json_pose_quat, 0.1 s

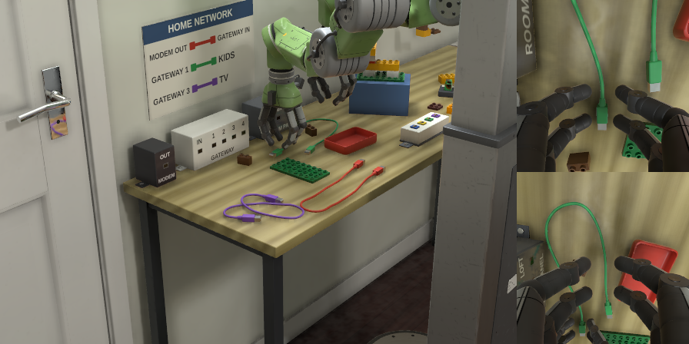R 410 -152 101, -1 0 -100, -98 -17 1, 24, tips 18 -20 147, 18 20 147, -18 20 147, -18 -20 146. L 432 16 32, 0 0 -100, -99 -11 0, 24, tips 18 20 146, 18 -20 147, -18 -20 147, -18 20 147. Base. Camera -725 1356 756, 62 -67 -42, -74 -67 -2
{"right": {"position": [0.410, -0.152, 0.101], "rotation": [0.002, 0.766, -0.643, -0.002], "gripper": 0.024, "thumb": [0.018, -0.020, 0.147], "index": [0.018, 0.020, 0.147], "middle": [-0.018, 0.020, 0.147], "ring": [-0.018, -0.020, 0.146]}, "left": {"position": [0.432, 0.016, 0.032], "rotation": [0.001, 0.744, -0.668, -0.001], "gripper": 0.024, "thumb": [0.018, 0.020, 0.146], "index": [0.018, -0.020, 0.147], "middle": [-0.018, -0.020, 0.147], "ring": [-0.018, 0.020, 0.147]}, "base": [0.000, 0.000, 0.000]}

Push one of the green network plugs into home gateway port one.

{"right": {"position": [0.410, -0.152, 0.102], "middle": [-0.018, 0.021, 0.147], "ring": [-0.018, -0.021, 0.146]}, "left": {"position": [0.432, 0.016, 0.018], "rotation": [0.001, 0.749, -0.663, 0.002], "thumb": [0.018, 0.021, 0.147]}}
